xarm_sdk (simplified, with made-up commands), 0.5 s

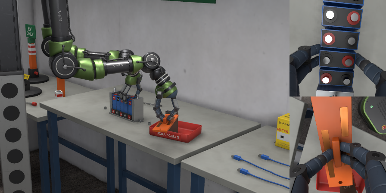R 485 -260 140, 0 0 -100, -82 58 0, 6, tips 0 -13 145, 12 10 146, -12 10 146. L 456 172 101, -10 22 -97, 91 42 0, 50, tips 0 33 145, 12 -34 147, -12 -34 146. Base. Camera -117 -1840 708, 30 92 -27, 95 -31 0
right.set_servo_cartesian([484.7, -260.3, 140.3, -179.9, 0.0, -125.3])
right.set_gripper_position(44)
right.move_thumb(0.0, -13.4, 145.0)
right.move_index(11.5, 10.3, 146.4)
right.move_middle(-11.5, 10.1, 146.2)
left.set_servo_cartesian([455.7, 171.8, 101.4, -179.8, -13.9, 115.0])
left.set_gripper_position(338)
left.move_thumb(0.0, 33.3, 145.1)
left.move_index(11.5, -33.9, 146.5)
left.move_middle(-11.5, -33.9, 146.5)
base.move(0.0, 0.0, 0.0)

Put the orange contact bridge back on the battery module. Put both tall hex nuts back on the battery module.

right.set_servo_cartesian([484.6, -260.5, 140.7, -179.9, 0.0, -125.3])
right.set_gripper_position(0)
right.move_thumb(0.0, 0.1, 139.7)
right.move_index(11.5, -2.5, 140.7)
right.move_middle(-11.5, -3.2, 140.1)
left.set_servo_cartesian([455.8, 171.8, 100.9, -179.9, -13.8, 115.0])
left.set_gripper_position(406)
left.move_thumb(0.0, 38.8, 145.3)
left.move_index(11.5, -39.5, 146.6)
left.move_middle(-11.5, -39.6, 146.5)
base.move(0.1, -0.1, 0.0)
